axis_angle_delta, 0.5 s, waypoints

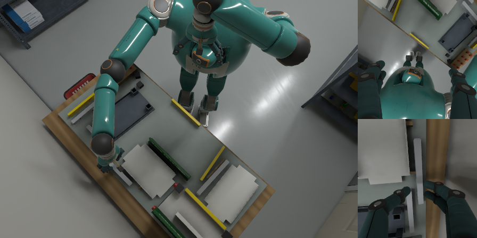R 656 -309 93, 10 -7 -99, 83 -54 12, 27, tips 0 -23 145, 12 22 146, -12 22 146. L 302 -41 419, 0 0 -100, 0 -100 0, 126, tips 0 75 145, 12 -74 147, -12 -74 147. Base. Camera 774 -25 1092, -34 -5 -94, -19 98 1

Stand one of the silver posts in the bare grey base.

right position: -0.1 0.1 0.1; rotation: -0.43 -0.90 0.04 0.1; gripper: 2.7; thumb: 0.0 0.0 0.0; index: 0.0 -0.1 0.0; middle: 0.0 -0.1 0.0
left position: -0.1 0.1 0.0
base: -0.1 -3.0 1.4
